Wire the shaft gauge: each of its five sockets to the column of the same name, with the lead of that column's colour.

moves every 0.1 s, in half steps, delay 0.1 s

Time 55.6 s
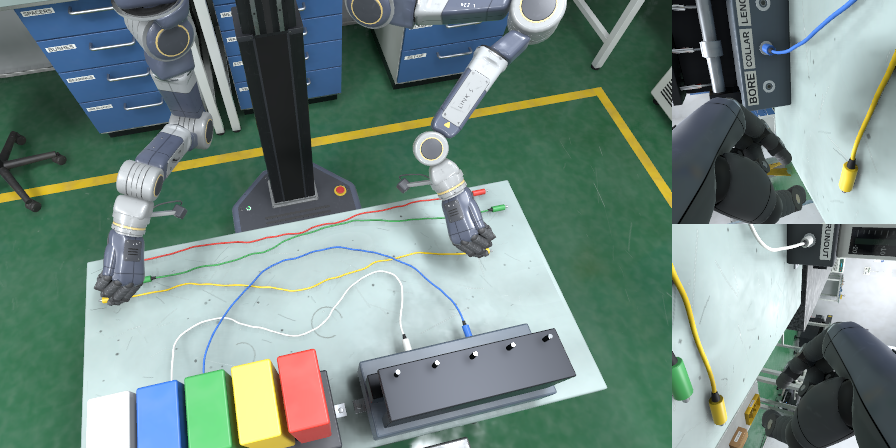C561 R387720330430564468541499409012t515528624i515566626m506544574r490540566l479539560e413723436 L579721357575565489514500599012t515472625i515434626m507457574r490460566l479461560e591641433

R495530503501526502500 L502528504502478499500
R497520499500516500500 L498518501500488500500
L498508501
R499502503
L499498503500500500500
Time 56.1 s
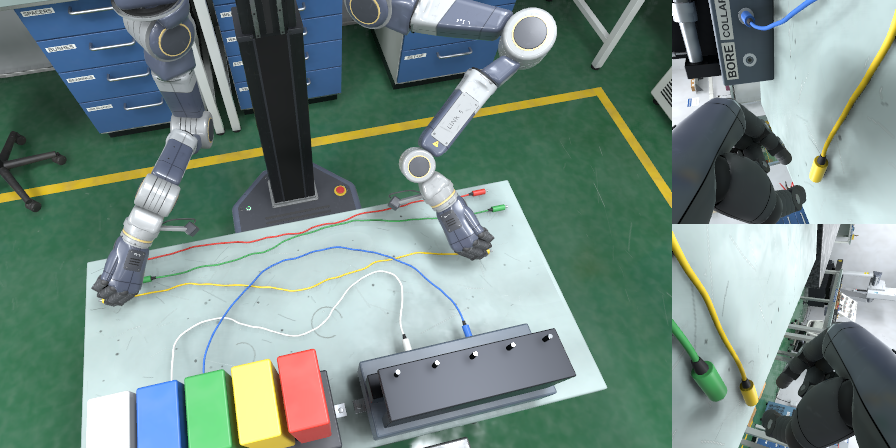C561 R385727332425564484521500402012t515528624i515566626m506544574r490540566l479539560e413723436 L579727358576565503496500600012t515472625i515434626m507457574r490460566l479461560e589650427

hold
R498502501 L498500501
R498512501500504500500 L497510499500496500500
R497524499500508500500 L497522499500492500500
R499528498500506500500 L497524499e492516484
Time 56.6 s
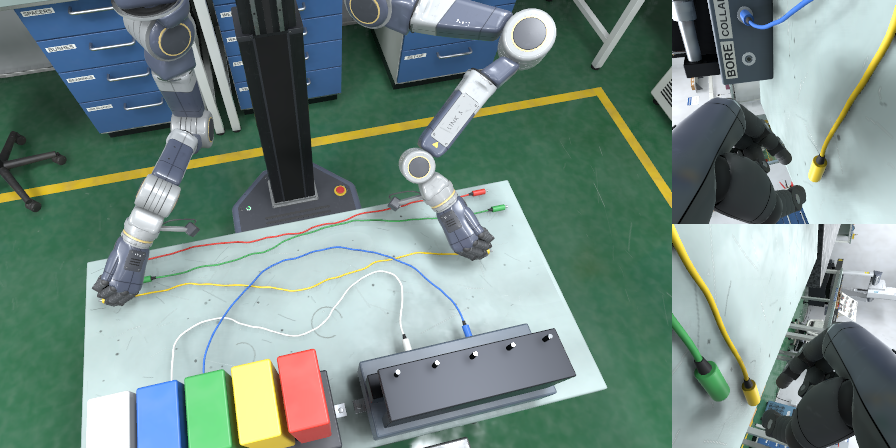C561 R384728332425564485520500402012t515528624i515566626m506544574r490540566l479539560e413723436 L579728358576565504495500600012t515472625i515434626m507457574r490460566l479461560e588651426

R498524501 L500522500
R499520503 L499518503
R497514504 L499516503
R499508503
hold
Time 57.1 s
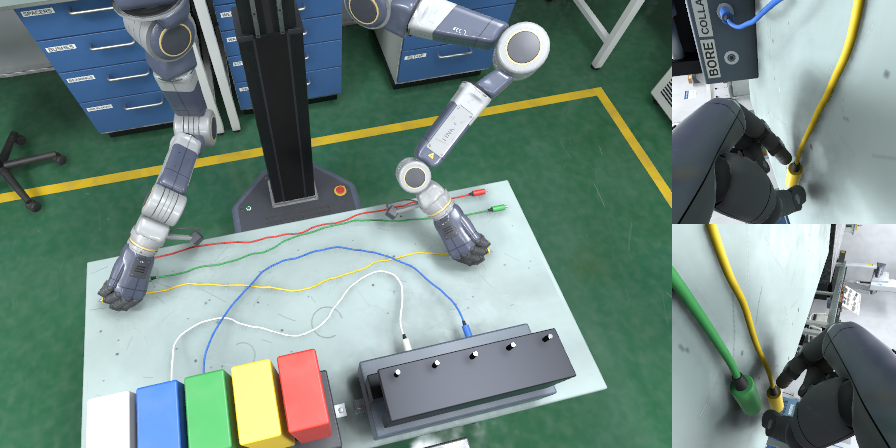C561 R384734332424564487517500401012t515528624i515566626m506544574r490540566l479539560e415724437 L579734358576565506492500600012t515472625i515434626m507457574r490460566l479461560e587655424

hold
Rt500504500i500495500 Lt500494500i500505500
hold
Rt500504500i500494500 Lt500494500i500506500
Rt500503500i501493499 Lt501494500i501506500
Rt500503500i501493499 Lt501494500i501506500
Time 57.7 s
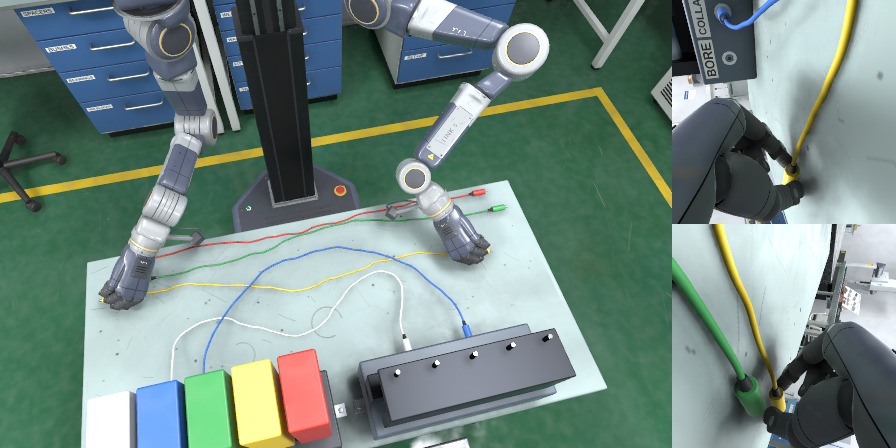C561 R385735332424564487517500401007t515531624i515563626m506544574r490540566l479539560e415724437 L579735358576565506492500600004t515466625i515439626m507457574r490460566l479461560e587655424

Rt500503500i501493499 Lt501496498i501505498l500500499
Rt500501500i500497499 L499500503t501491496i502509496m500500498r500499498l500500498
Rt500505498i501493497m500500499r500500499l500500499 Lt501488495i502512495m500500497r500500497l501500497
Rt501510497i502489496m500500497r500500497l500500497 Lt501492498i501507498m500500497r500500497
Rt501512496i502487496 Lm500500497r500500497l501500497
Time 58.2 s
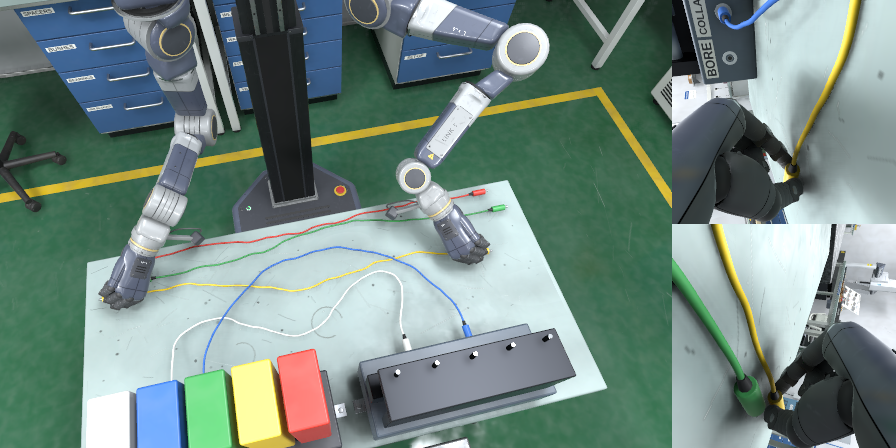C561 R385735332424564487517500401003t515533624i516558625m506544574r490540566l479539559e415724437 L579734358576565506492500600001t515464624i516440625m507456572r490460564l479461558e587655424

R500492500m500500497r500500497l501500497 L498492501t501495498i501506498m500500497r500500497
R503476501500496500500m500500497r500500497 L499478498m500500497r500500497l500500498
R512456498500488500500t501510497i502490496m500500497l501501498 L499460494500508500500t500494498m500500497r499499498l500499499
R528442492500474500500t501506499i501494498m500500497r500500497l500500498 L499450485500518500500l500499499e509454513
R549446486500462500500t501505499i501495499m500500497l500500498e482498487 L500448478500528500500e510444520
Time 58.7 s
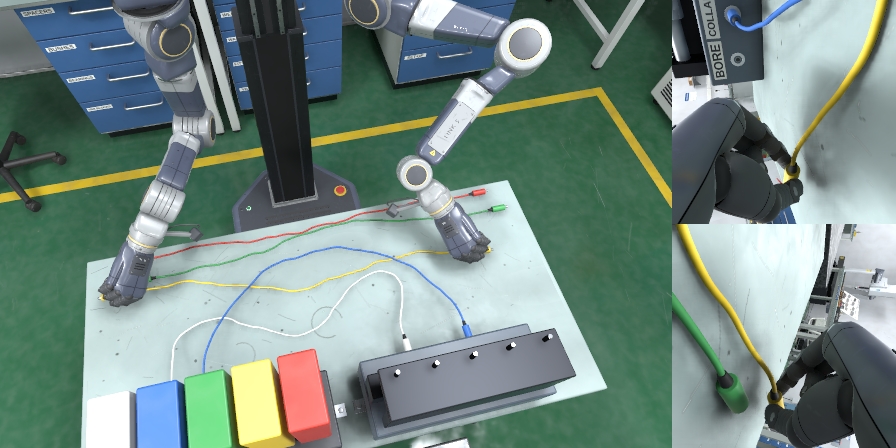C561 R386730331425564484521500402002t515534624i516557625m507544569r490540561l479539555e414724436 L579730357576565504495500600002t515465624i516441625m507456568r490460560l479461555e588652425

R573460480500454500500m500500497r500501498l500501498e482500487 L500454473500538500500e510446528
R590476473500450500500l500501499e481500485 L498468470500544500500t501493498i501506498r500499499l500499499e511458535
R600488471499448498500t501507498i501493497r500502499e480498483 L499484471498546501500t501492498i501508498m500499499e511472535
R601496470499450498500t501508498i501492497m500500499l500501499e475496477 L500496473498546501500t501490497i501509497m500499498r500499498l500499498e509482534
R601498470500450500500t501510497i501491497m500501498r500501499e467494467 L500498473500546500500t501489497i501510497m500500497r500499498
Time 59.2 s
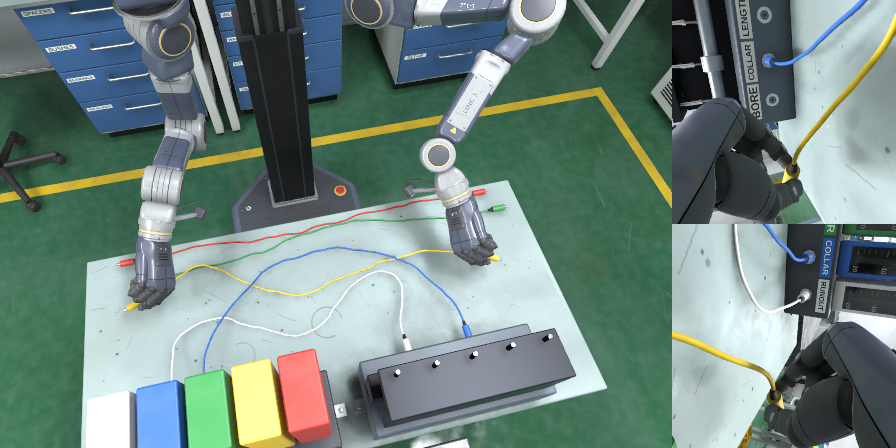C561 R407721324439564454560500420003t515533624i516557626m507544566r490541558l479540553e409723432 L579720348573565477530500595002t515465624i516441625m507456566r490459559l479459553e591640433

R601498470500450500500t501511497i501490497r499501498l500501499e462490457 L500496473500546500500t502488496i502512496m500500498r500499498l500499498
R601498470499448498500t501512496i502489496e457484448 L498496474498546501500t502487496i502513496m500500498
R599496469499448498500t501513496i502488496m500500499l500500499 L498496474498546501500r500499499
R599496469499450498500r500501499 L500496473500546500500
R598496467499450498500 L501496472500546500500t501487496
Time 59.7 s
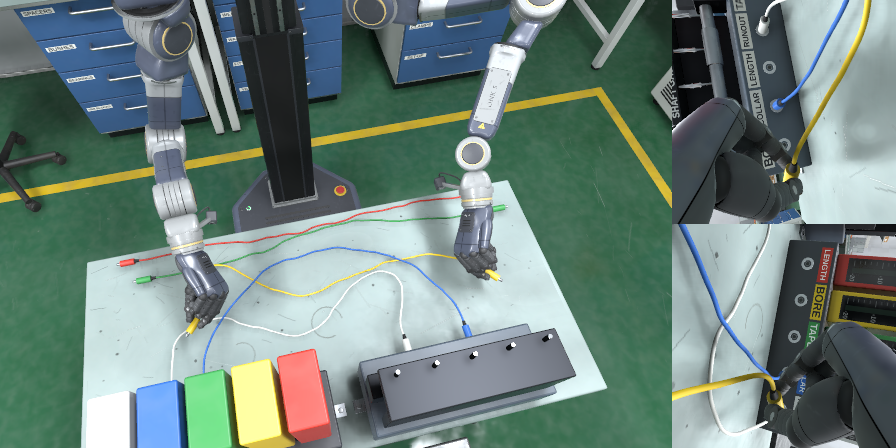C561 R437720314467564431590501457002t515534624i516557625m507545564r490542556l478542551e399719420 L578720339557564448567500574002t515464624i516441625m507455563r490457556l478458551e593639442

R593498467500452500500 L500498470498546501500
R577502466500456500500 L501502468498542501500
R558504465501460497500 L504506460500540500500
R542508464501462497500 L505508457501536502500t501489497i502511496
R535510464499464498500 L504510460501532502500t501491497i502510497
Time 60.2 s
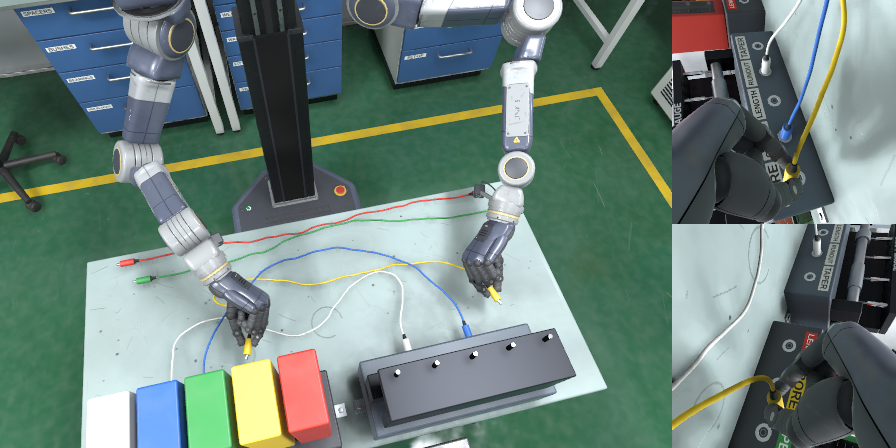C561 R461720304498565424600501498002t515534624i516557626m507545563r490543556l478542551e391709399 L578720329532564430591500541001t515464624i516441626m507455563r490457556l478458551e594652443

R526508468499472498500 L501508468500524500500t501495498i501506498
R518504479499480498500 L501504479500516500500m500500501r500501501l501501501
R509500491499488498500t501508497i501492497 L500498491500508500500m500500502
R502498499t501505498i501496498 Lr500501502l501501502
Rm500499501r500499501l501500501
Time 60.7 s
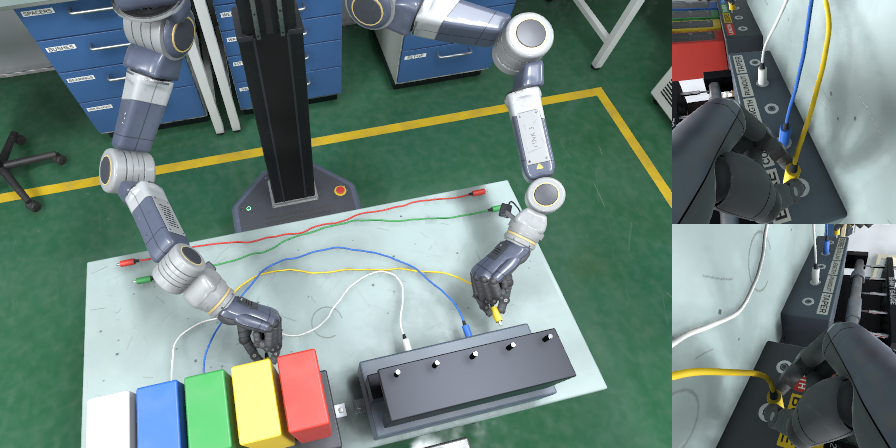C561 R469723297516564425598500522003t515533624i516557626m507545563r490543556l478542551e392701389 L579723321517565426597500522003t515465624i516441625m507455564r490458557l479459552e591658434

Rm500499502r500499502
Rt501505499l501499502
R500506500t501507498i501493498 L497506499t500492498i501508498
R501514497t501508498i501492498m500501499l500500499 L497516495t500491498r500499499l500499499
R501518497r500501499l500501499 L499520494m500500499r499499498
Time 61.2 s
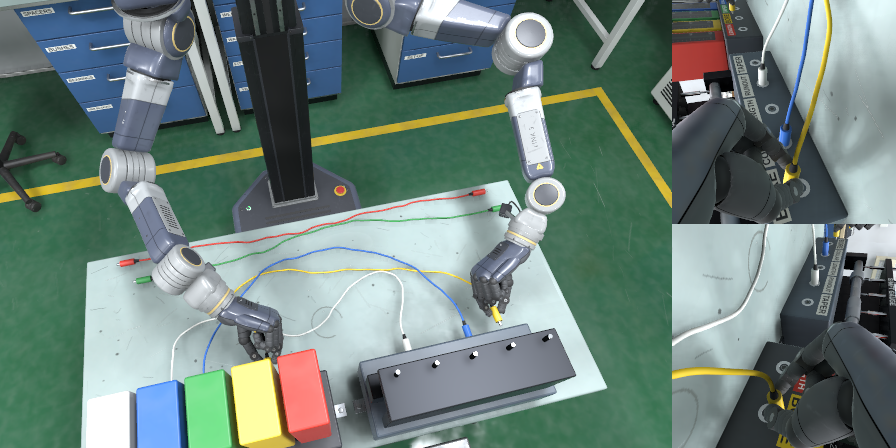C561 R469723297517564425598500522003t516533624i516558625m507544565r490542558l479541553e392701389 L579723321517565426597500522002t515465624i516441625m507455565r490458558l479459553e591659434

R500514496 L499514494l500499499
R500508496 L497508495
R500502496 L498502496
R500498496 L500498496
R502496495 L502496495
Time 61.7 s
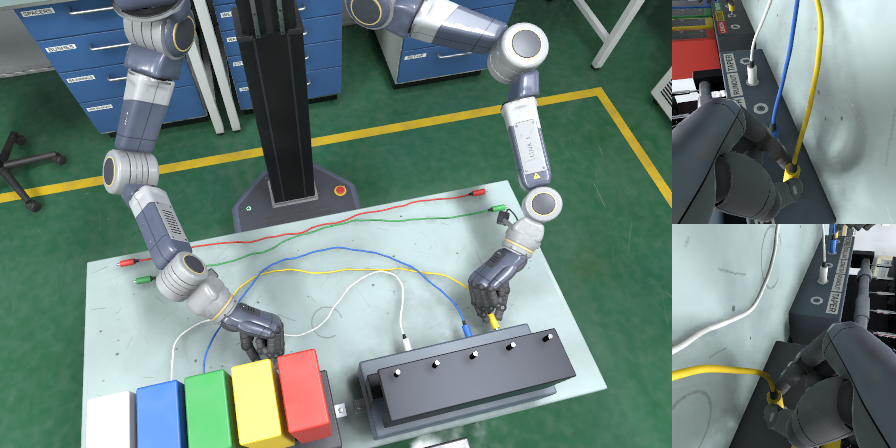C561 R470727295517564425598500522003t516533624i516558626m507545564r490543557l478542552e393702388 L579727319517565426597500522002t515465624i516440626m507455564r489457557l478458552e589662431

R501498493 L501496493
R498498492 L504494491i502510496m500500499l500500499
R497498490t500509498i501491497m500500499r500500499l500500499 L504496491t500489497i502512496
R497498490t500510497i501490496 L504498491t500487496i502513495r500499499
R497500490t500512496i502488495 L504498491t499485495i502515495
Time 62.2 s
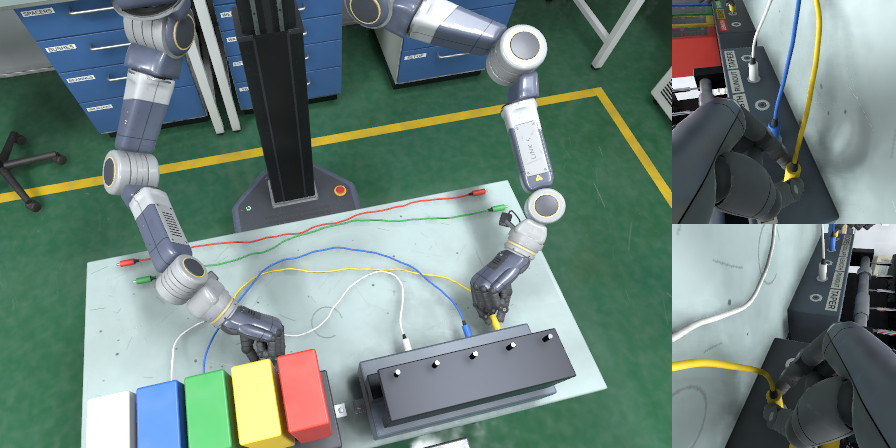C561 R470726293517564425598500522003t516534624i516558625m507545564r490543557l478542551e394701387 L579726318517565426598500522002t516465624i516441625m507455563r489457557l478458551e588662429

Rt500514495i502487495 Lt500484494i503517494
R498500492t500516495i503485495 Lt499482493i503518493
Rt500518494i503484494
Lt499483494
hold
